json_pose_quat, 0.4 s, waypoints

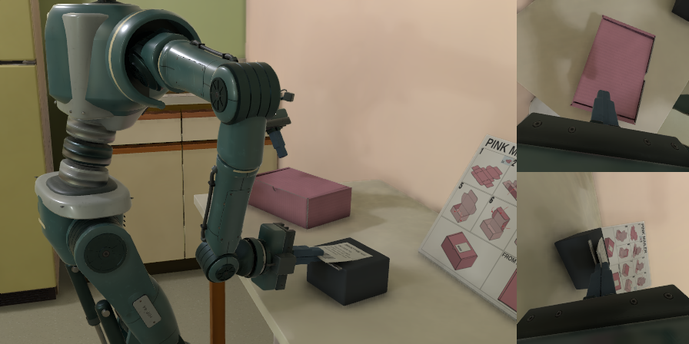R 251 -461 868, 98 -1 -17, 17 -2 98, 0. L 514 43 919, 11 -50 -86, -97 -23 1, 0. Base. Camera -373 -1259 1320, 51 82 -28, 85 -53 1
{"right": {"position": [0.251, -0.461, 0.868], "rotation": [0.453, 0.548, 0.535, 0.456], "gripper": 0.000}, "left": {"position": [0.514, 0.043, 0.919], "rotation": [0.167, 0.756, -0.598, 0.206], "gripper": 0.000}, "base": [0.000, 0.000, 0.000]}

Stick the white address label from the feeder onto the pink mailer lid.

{"right": {"position": [0.231, -0.455, 0.925], "rotation": [0.450, 0.547, 0.538, 0.457]}}
